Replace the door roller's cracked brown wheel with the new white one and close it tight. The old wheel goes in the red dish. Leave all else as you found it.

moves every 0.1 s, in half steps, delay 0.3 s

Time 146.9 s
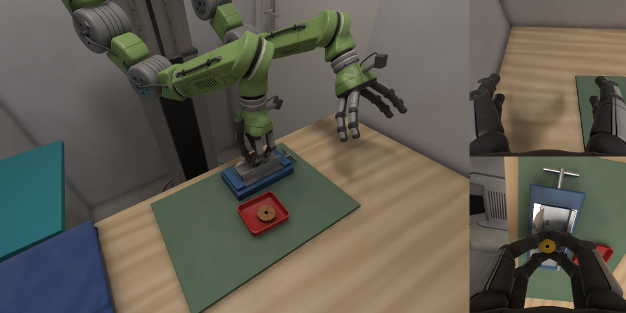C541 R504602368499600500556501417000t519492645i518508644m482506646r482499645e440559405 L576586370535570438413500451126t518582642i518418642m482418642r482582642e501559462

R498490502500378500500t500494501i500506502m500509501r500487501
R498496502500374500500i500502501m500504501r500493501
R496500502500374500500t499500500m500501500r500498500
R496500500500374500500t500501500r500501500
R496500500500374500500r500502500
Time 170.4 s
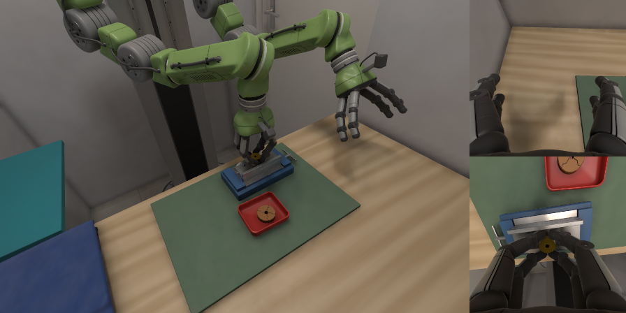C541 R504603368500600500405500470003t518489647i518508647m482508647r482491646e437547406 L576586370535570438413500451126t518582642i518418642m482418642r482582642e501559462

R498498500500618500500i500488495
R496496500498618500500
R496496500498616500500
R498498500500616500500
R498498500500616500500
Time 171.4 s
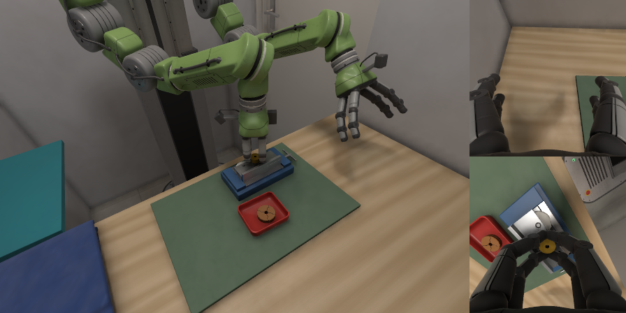C541 R504603368500600500517500599000t519493646i518505646m482506646r482494645e438553406 L576586370535570438413500451126t518582642i518418642m482418642r482582642e501559462

R498496502500572500500t500507497i500492496m500491496r500508497
Rt500506498i500493497m500492497r500507497
hold
Rt499507497i500491496m500490496r500509496
Rt499508496i500490495m500488495r500510495
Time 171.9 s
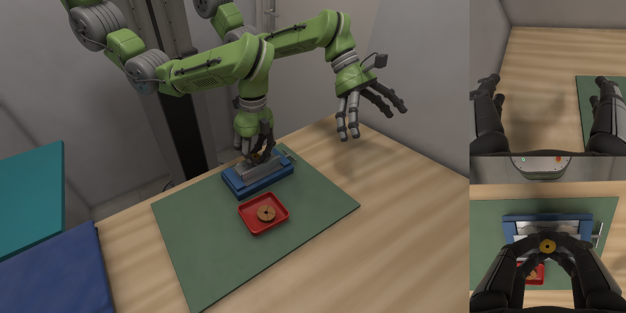C541 R504603368500600500588500547000t519493646i518505646m482507646r482495645e439555406 L576586370535570438413500451126t518582642i518418642m482418642r482582642e501559462

Rt499509496i500488495m500487494r500511495
Ri500489495
R496496502
Rm500487494r500512495
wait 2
R496496500500498500500t500505498i500492496m500489495r500510495
R496496500500494500500t500501499i500497498m500494497r500504497
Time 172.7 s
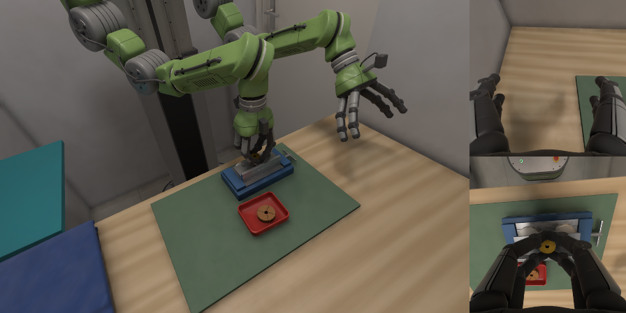C541 R504603368500600500589500546000t519496645i518503645m482507646r482495646e438555406 L576586370535570438413500451126t518582642i518418642m482418642r482582642e501559462

Rt499492501i500508501m500505500r500493500
Rt499486501i500514501m500511500r500487501
Rt499485501i500515501m500511501r500486501
Rt500489501i500513501m500510501r500488501
Rt500498500i500505500m500504500r500496500
R498498502500494500500t500503500i500497500m500498500r500503500
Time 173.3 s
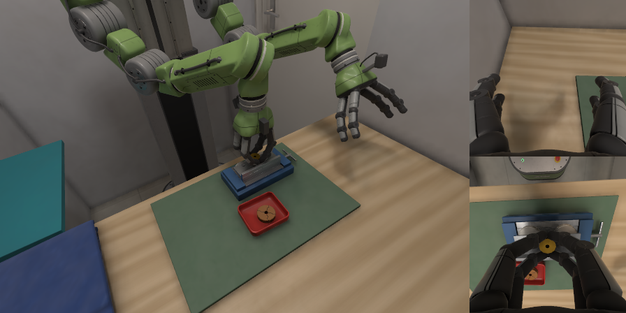C541 R504603368500600500588500548004t519489646i518509646m482510646r482490646e438555406 L576586370535570438413500451126t518582642i518418642m482418642r482582642e501559462

R498492502500462500500t500503499i500495499m500495499r500504499
R498486502500428500500t500505498i500490497m500490497r500509497
R498488502500404500500t500501500i500499500m500501500r500499500
R498494502502398500500t500503499i500497499m500497499r500503499
R498498502502396500500t500499502i500502502m500503502r500498502
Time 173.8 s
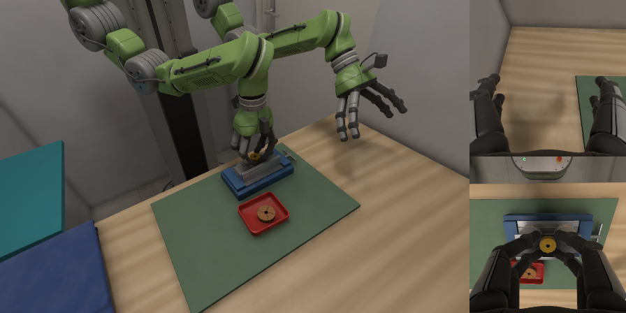C541 R504602368500600500583500556019t518482646i518517647m482516646r482483646e438555406 L576586370535570438413500451126t518582642i518418642m482418642r482582642e501559462

R498500500500396500500t500500501i500499500m500499500r500500501
R496506500500394500500t500503499i500494498m500494498r500505498
R498512502500402498500t500504500i500496501m500497501r500503501
R498508502500438498500t500504500i500497501m500498501r500503501
R496504502500486500500t500503501i500501502m500498502r500502502
